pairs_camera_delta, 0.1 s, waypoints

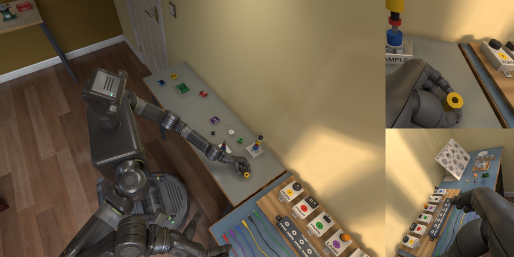R 56 282 584, 65 -15 74, 62 67 -41, 96, tips 15 -12 123, 21 106 124, 4 106 125, -13 107 122, -28 104 102. L 290 247 1146, 46 88 9, -83 46 -31, 12, tips 15 -27 124, 15 -65 125, 7 -44 67, -9 -40 59, -21 -40 54. Base. Camera 1962, -1 -56 -83

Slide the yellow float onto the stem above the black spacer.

R: position x=+0 y=+0 z=+0 rotation rx=-0.2 ry=+0.0 rz=+0.1 | L: position x=-4 y=-30 z=-33 rotation rx=+0.0 ry=-0.1 rz=-0.2 grip=-12 thumb thumb_x=+2 thumb_y=-11 thumb_z=-2 index index_x=+2 index_y=+11 index_z=-3 middle middle_x=+0 middle_y=+0 middle_z=-2 ring ring_x=+0 ring_y=-1 ring_z=-2 little little_x=+0 little_y=-1 little_z=-2 | base forward=+0 left=+0 turn_left=+0.0
